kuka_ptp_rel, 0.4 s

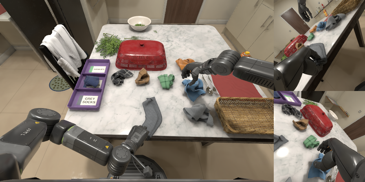R joints 86 62 -98 103 65 -45 32, 512 -273 161, 0 0 -100, 94 34 0, 40, tips 15 20 124, 21 74 125, 4 74 125, -12 75 122, -28 77 109. L joints 49 24 -115 123 -19 -78 90, 253 -33 12, 22 -14 -96, -82 51 -26, 3, tips 16 -43 121, 21 -60 124, 4 -62 124, -13 -59 122, -28 -61 109. Torso joints 321. Base. Head 0 52. Camera 76 -2 644, 60 0 -80, 0 -100 0

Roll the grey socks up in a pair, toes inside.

R: PTP_REL {A1 -0.04, A2 0.01, A3 -0.01, A4 -0.04, A5 0.01, A6 0.07, A7 -0.04}
R: GRIP(39.7)
L: PTP_REL {A1 4.17, A2 -2.18, A3 3.77, A4 -0.14, A5 16.15, A6 -0.10, A7 -3.88}
L: GRIP(12.3)
L: SET_thumb({thumb_x -1.7, thumb_y 18.8, thumb_z 6.5})
L: SET_index({index_x 0.8, index_y -9.5, index_z 2.8})
L: SET_middle({middle_x 0.0, middle_y -4.4, middle_z 1.1})
L: SET_ring({ring_x -0.5, ring_y 2.5, ring_z 0.0})
L: SET_little({little_x -0.1, little_y 1.4, little_z 0.0})
